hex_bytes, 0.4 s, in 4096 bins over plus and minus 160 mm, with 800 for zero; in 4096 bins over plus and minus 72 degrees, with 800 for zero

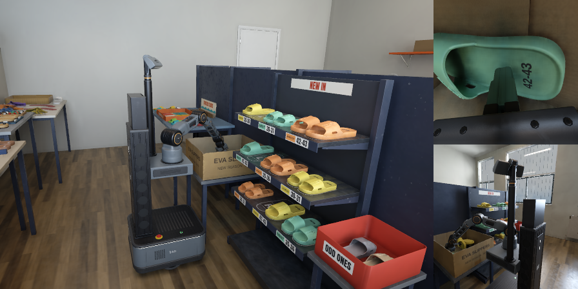R 92 768 2355, 38 89 24, -79 45 -42, 0. Base. Camera 1375, 1 27 96, 100 -3 0

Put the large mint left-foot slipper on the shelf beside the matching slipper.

80480B820800800800FFF800800800
